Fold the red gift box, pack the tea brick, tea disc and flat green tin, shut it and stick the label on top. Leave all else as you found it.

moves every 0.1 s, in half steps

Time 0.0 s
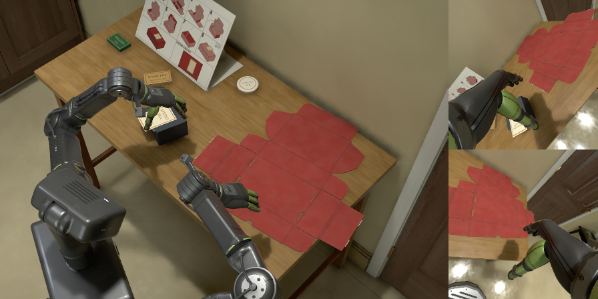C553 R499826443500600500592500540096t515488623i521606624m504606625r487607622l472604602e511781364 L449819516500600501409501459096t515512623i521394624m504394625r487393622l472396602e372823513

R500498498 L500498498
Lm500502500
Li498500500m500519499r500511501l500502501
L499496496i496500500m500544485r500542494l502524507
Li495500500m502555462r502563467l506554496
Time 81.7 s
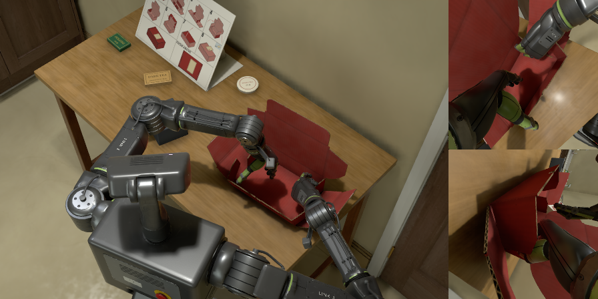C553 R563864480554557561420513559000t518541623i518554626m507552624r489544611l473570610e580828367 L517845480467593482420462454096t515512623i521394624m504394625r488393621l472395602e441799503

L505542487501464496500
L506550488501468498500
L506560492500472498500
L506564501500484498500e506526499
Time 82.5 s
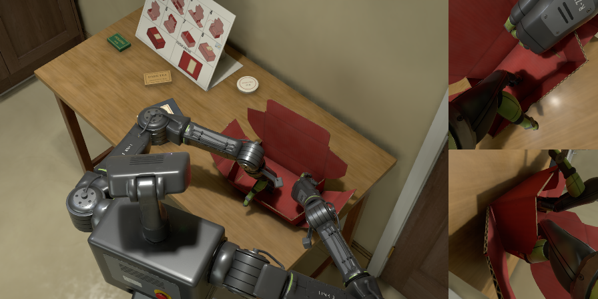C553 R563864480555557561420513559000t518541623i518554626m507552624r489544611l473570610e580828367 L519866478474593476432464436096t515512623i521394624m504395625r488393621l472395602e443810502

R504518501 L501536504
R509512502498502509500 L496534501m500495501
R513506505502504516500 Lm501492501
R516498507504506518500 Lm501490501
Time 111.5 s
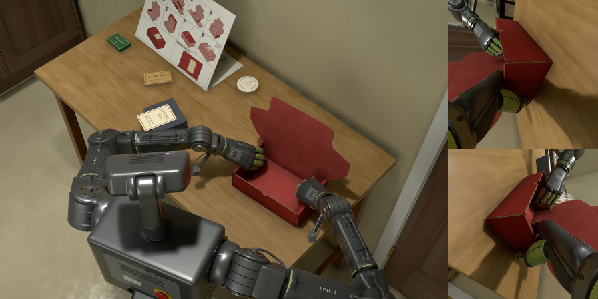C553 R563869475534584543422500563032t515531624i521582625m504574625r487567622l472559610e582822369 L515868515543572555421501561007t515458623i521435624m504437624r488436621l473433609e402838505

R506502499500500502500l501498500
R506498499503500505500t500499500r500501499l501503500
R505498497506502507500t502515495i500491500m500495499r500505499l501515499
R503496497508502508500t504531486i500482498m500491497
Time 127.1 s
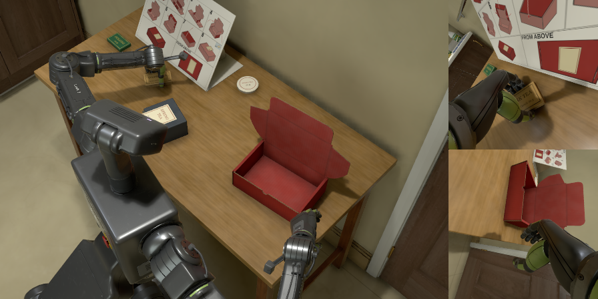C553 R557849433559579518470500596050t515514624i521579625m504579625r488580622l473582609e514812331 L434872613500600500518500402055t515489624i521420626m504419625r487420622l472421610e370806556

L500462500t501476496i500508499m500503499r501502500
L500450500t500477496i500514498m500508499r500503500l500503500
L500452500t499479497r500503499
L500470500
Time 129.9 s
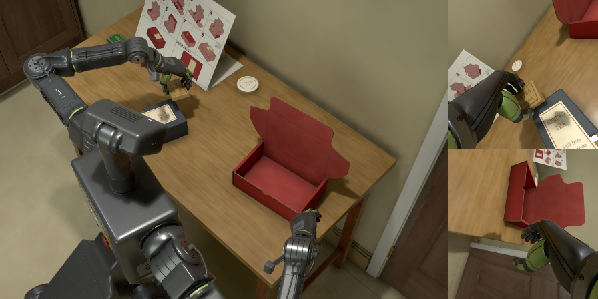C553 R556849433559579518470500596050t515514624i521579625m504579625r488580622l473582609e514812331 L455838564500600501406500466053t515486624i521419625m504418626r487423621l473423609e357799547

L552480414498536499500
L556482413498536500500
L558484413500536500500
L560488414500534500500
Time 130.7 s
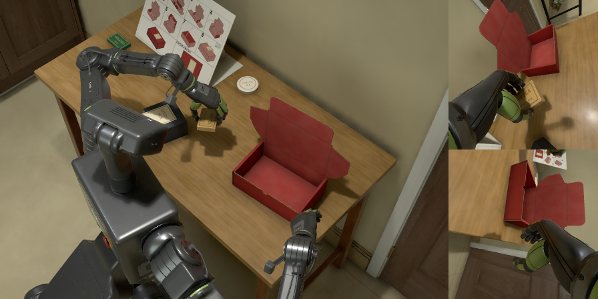C553 R557849433559579518471500596050t515514624i521579625m504579625r488580622l473582609e514812331 L482834526500600500402500517053t515486624i521419625m504418626r487423621l473423609e392809564

L571500424500528500500
L575504425500528500500
L578508429500530498500
L579512434500528498500
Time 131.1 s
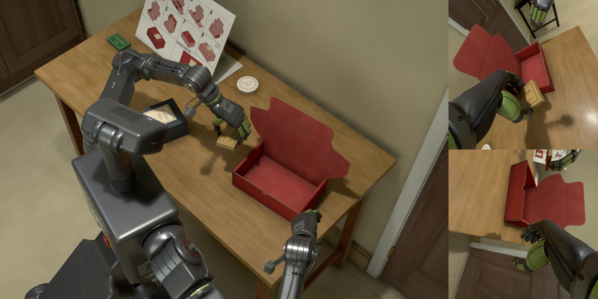C553 R557849433559579518471500596050t515514624i521579625m504579625r488580622l473582609e514812331 L497835512499600500407499536053t515486624i521419625m504418626r487423621l473423609e419812565

L580516438500526498500
L583522444500526498500
L583530450500526498500e586516466
L575544462500524498500e572516465
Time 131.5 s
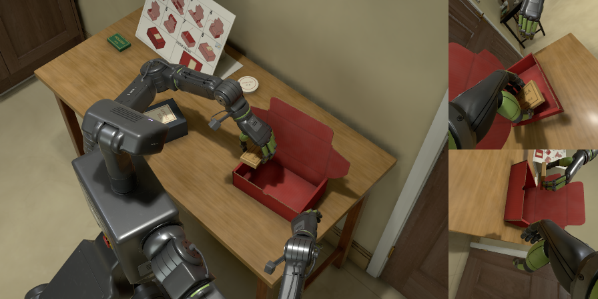C553 R557849433559579518471500596050t515514624i521579625m504579625r488580622l473582609e514812331 L518841498499600500417499556053t515486624i521419625m504418626r487423621l473423609e441816558

L564558475500520498500
L539570489500512498500
L516576500500506498500
L503576505
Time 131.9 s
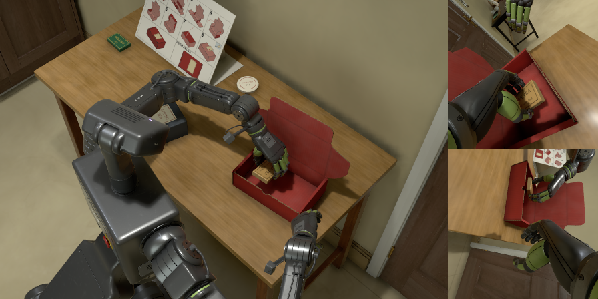C553 R557849433559579518470500596050t515514624i521579625m504579625r488580622l473582609e514812331 L526857496499600500422499563053t515486624i521419625m504418626r487423621l473423609e448823553

L499572506
L499556504
L499538502
L498526500t502478496i498514498m500508498r501503500
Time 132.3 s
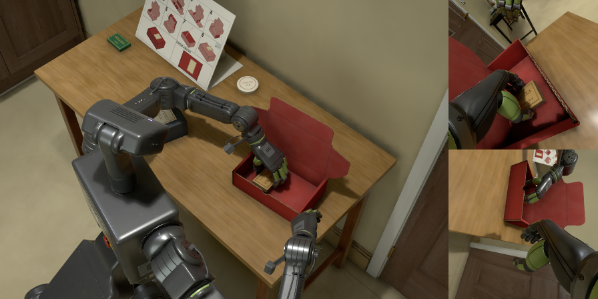C553 R557849433559579518470500596050t515514624i521579625m504579625r488580622l473582609e514812331 L527868496501600500422500563053t515486624i522419626m504418626r487423621l473423609e446829552

L496524501
L497520503
hold
Li500512499m500506499r500501501
hold
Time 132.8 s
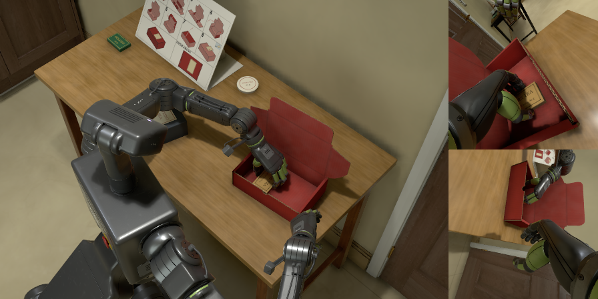C553 R557849433559579518470500596050t515514624i521579625m504579625r488580622l473582609e514812331 L527869496503600500423502563053t516487624i520420625m504419625r488424621l473423609e445831552

Lt500482497i500509499m500505499
Lt500494500i500503500m500502500r500501500
L497514505t500501500i500499500m500499500r500499500l500499500
Lt500503500i500497500m500497500r500496500l500496500
L495510505t500504500i499495500m500494500r500494501l500494500
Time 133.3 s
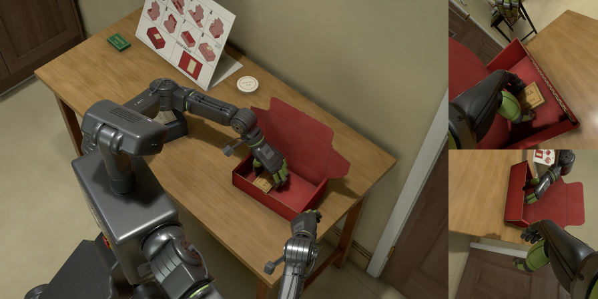C553 R557849433559579518470500596050t515514624i521579625m504579625r488580622l473582609e514812331 L527870496502600500422502563057t516490624i521418625m504418625r488424619l473422610e445831552

Lt499513500i500486500m500487500r500484501l500484498
L495506505t499512500i500489500m500489500r499479502l500486498
L497488503t499507500i501493500r499476501l500490498
L498460500r499488500l500497499
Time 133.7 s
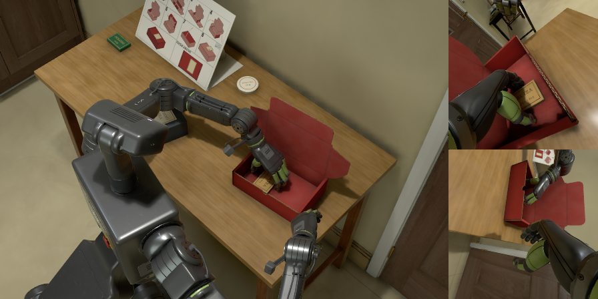C553 R557849433559579518470500596050t515514624i521579625m504579625r488580622l473582609e514812331 L527869497500600500422500563081t515502625i520406625m504406625r488403621l472406607e445830552

L496432499r500500501
L493416497r500506501e512454507
L489408498500498500500
L482410502502496500500
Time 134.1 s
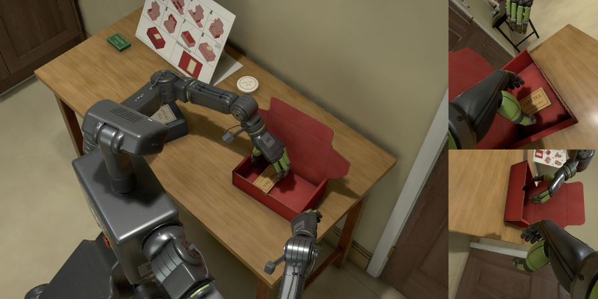C553 R557849433559579518470500596050t515514624i521579625m504579625r488580622l473582609e514812331 L526853496500600500422500562081t515501625i521406625m504406625r488404622l472405607e447822553

L465416516504492501500
L443426530504486501500
L426446544506482501500
L418462552506480501500
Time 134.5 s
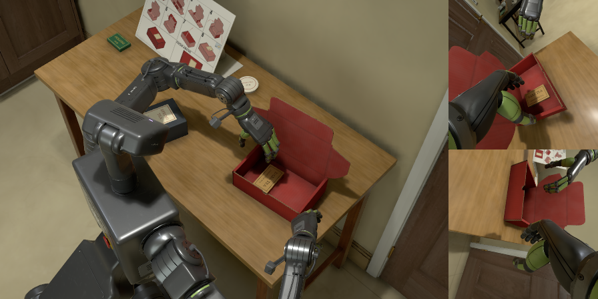C553 R557849433559579518470500596050t515514624i521579625m504579625r488580622l473582609e514812331 L517838501500600503417498556081t515501625i521406625m504406625r487405622l472405607e439813559

L415474557506482501500
L416482561507482503500
L416486565507482503500e404480520
L417490566509482502500
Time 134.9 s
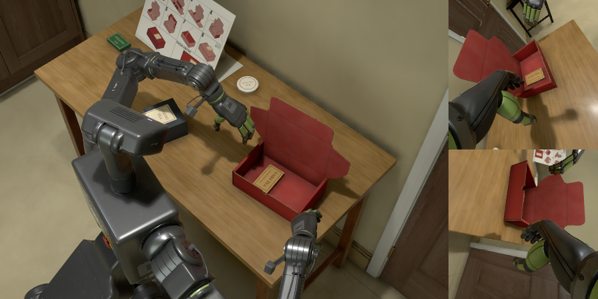C553 R557849433559579518470500596050t515514624i521579625m504579625r488580622l473582609e514812331 L496833515499600509409495542081t515501625i521406626m504406625r487405622l472405607e419810565

L419494568508482500500
L422496569506482501500
L422498571507480503500
L425500573507480503500
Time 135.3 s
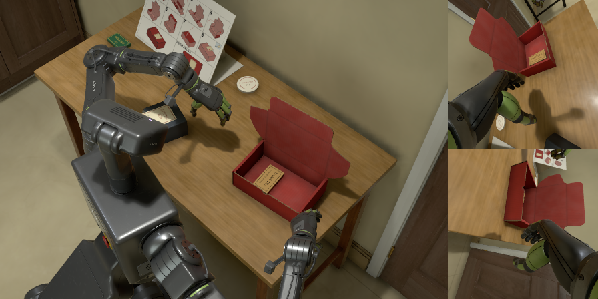C553 R557849433559579518470500596050t515514624i521579625m504579625r488580622l473582609e514812331 L479832531497599514404493528081t515501625i521406626m504406625r487405622l472405607e395807565

L426502572506482501500
L429504574508482500500
L429506576509482502500
L430506578507482503500
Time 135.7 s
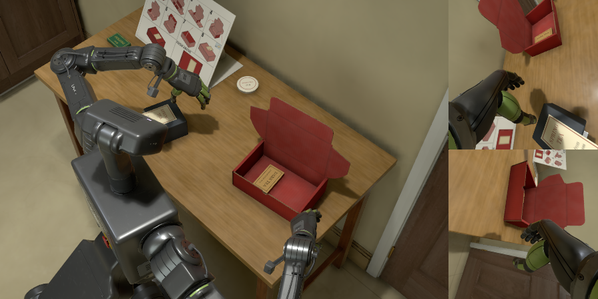C553 R557849433559579518470500596050t515514624i521579625m504579625r488580622l473582609e514812331 L465833545495598519402492515081t515501625i521406625m504406625r487405622l472405607e371804557

L434508577506482501500
L434510579508482500500e429486451
L437512580508480500500
L437512580506480501500
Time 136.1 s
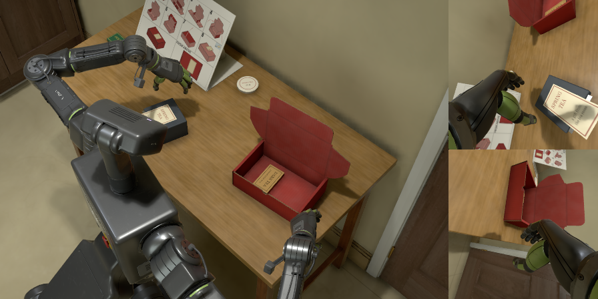C553 R556849433559579518470500596050t515514624i521579625m504579625r488580622l473582609e514812331 L448835565491597523400491499081t515501625i521406626m504406625r487405622l472405607e356800546

L438514580507482503500
L439514582509482502500
L441514583508482500500
L443516583508482500500e483500481
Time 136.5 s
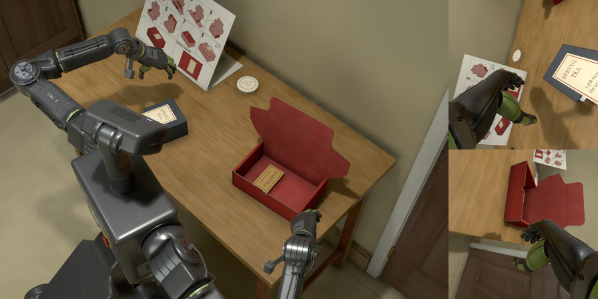C553 R556849433559579518470500596050t515514624i521579625m504579625r488580622l473582609e514812331 L434839583487596526402491485081t515501625i521406626m504406625r487405622l472405607e349797539

L444518585508480500500
L446518584508480500500
L446520584509482502500
L448520584509482502500
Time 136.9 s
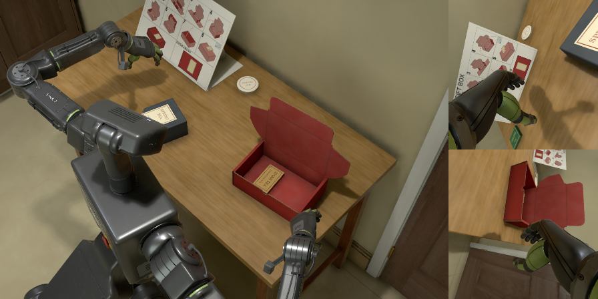C553 R556849433559579518470500596050t515514624i521579625m504579625r488580622l473582609e514812331 L421843602483594530405492470081t515501625i521406626m504406625r487405622l472405607e347797537

L448522586508482500500
L450522587508482500500
L452524587508482500500
L454524587508482500500
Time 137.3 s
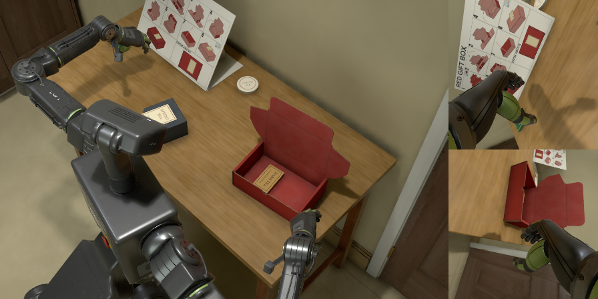C553 R556849433559579518470500596050t515514624i521579625m504579625r488580622l473582609e514812331 L409848622479592532410494457081t515501625i521406626m504406625r487405622l472405607e350798540

L456524586509480502500
L457526588509480502500
L459528588508482500500
L461530587508482500500
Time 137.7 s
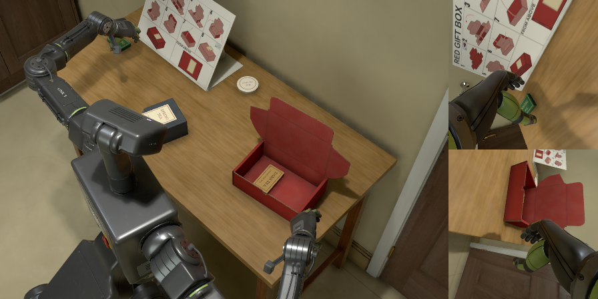C553 R556849433559579518470500596050t515514624i521579625m504579625r488580622l473582609e514812331 L399854641474591533417496444081t515501625i521406626m504406625r487405622l472405607e357801547

L466530582508482500500
L472530574508484500500
L476530563509486502500
L481528552507488503500
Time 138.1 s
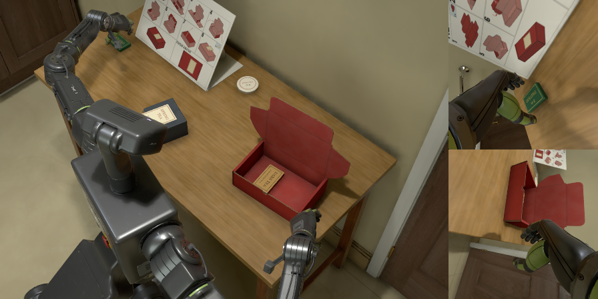C553 R556849433559579518470500596050t515514624i521579625m504579625r488580622l473582609e514812331 L391862658469589534425499434081t515501625i521406626m504406625r487405622l472405607e369806556

L492516528
hold
L504498499502500500500
L501496498
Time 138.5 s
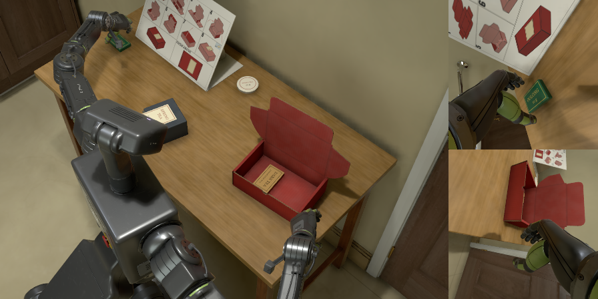C553 R556849433559579518470500596050t515514624i521579625m504579625r488580622l473582609e514812331 L390864662468588534427500432081t515501625i521406626m504406625r487405622l472405607e373808558

L501500498
L505510495500504500500
L510522489500506500500
L506524490
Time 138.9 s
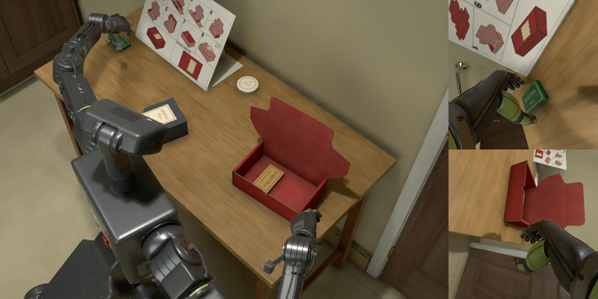C553 R556849433559579518470500596050t515514624i521579625m504579625r488580622l473582609e514812331 L390867661469588535425500433081t515501625i521406626m504406625r487405622l472405607e373808558

L503522495
L502520500
L502520500
L500510498
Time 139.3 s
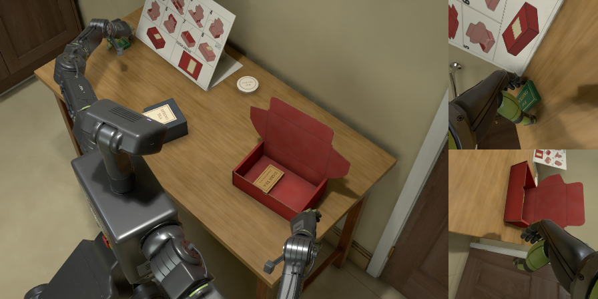C553 R556849433559579518470500596050t515514624i521579625m504579625r488580622l473582609e514812331 L391872661469588536425501433081t515501625i520406625m504406625r487405622l472405607e374809558

hold
hold
hold
L502500500t500489500i501512500m500512500r500512500l500511502
L502498500
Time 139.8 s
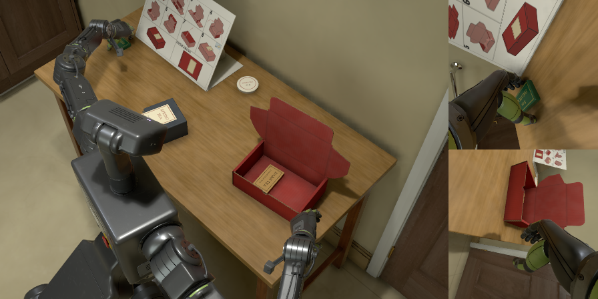C553 R556849433559579518470500596050t515514624i521579625m504579625r488580622l473582609e514812331 L391872660469588536425501434077t515499625i520406625m504408625r487407622l472407608e373809558

Lt500490500i501512500m500512500r500512500l500512501
L500498498t500491500i501512500m500512500r500512500l500513500
Lt500491500i501513500m500512500r500512500l500511500
Lt500496500i501512500m500507500r500507500l500506500
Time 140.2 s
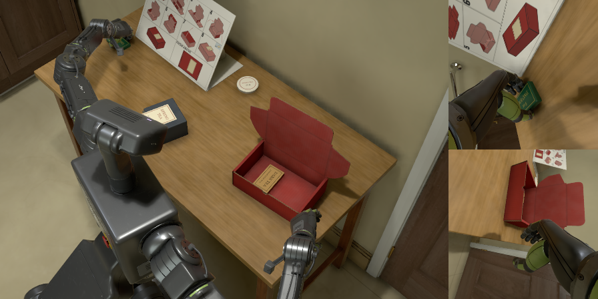C553 R556849433559579518470500596050t515514624i521579625m504579625r488580622l473582609e514812331 L391871661469588536425501434052t515488625i521420625m504422626r487425622l473425609e374809558

L500496498t500499499i501500500m500501499r500502500l500499500
L500480498t500489499i500501500m500502499r500499500
L500462498t501479497i500505499m500504498
L500450498t501478497i499508499m500507498
